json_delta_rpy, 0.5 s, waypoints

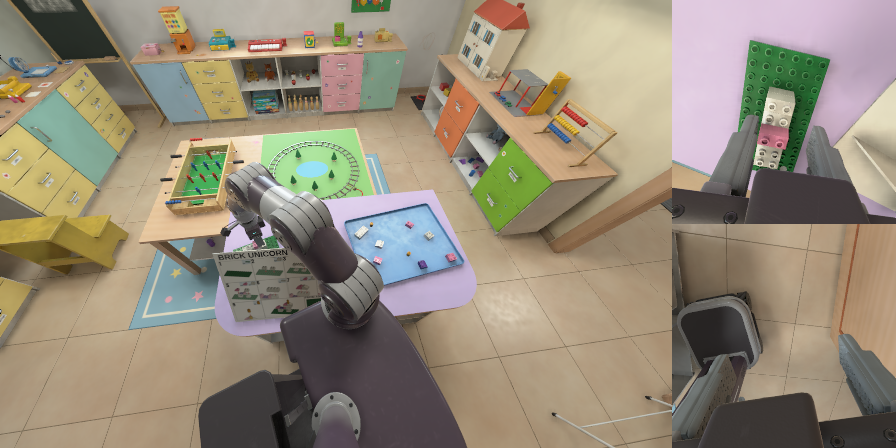R 321 -432 1032, 0 0 -100, 0 -100 0, 94. L -120 621 880, 0 0 -100, 3 -100 0, 45. Base. Head 65 56. Camera -31 66 1673, 24 51 -83, 91 -42 0

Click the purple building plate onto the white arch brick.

{"right": {"position": {"x": 0.7, "y": 0.0, "z": -0.3}, "rotation": {"roll": 0.1, "pitch": 0.0, "yaw": 0.0}}, "left": {"position": {"x": 116.6, "y": -29.8, "z": -1.6}, "rotation": {"roll": -0.3, "pitch": 0.7, "yaw": 31.3}}, "base": {"forward": 0.0, "left": -0.1, "turn_left": 0.0}}
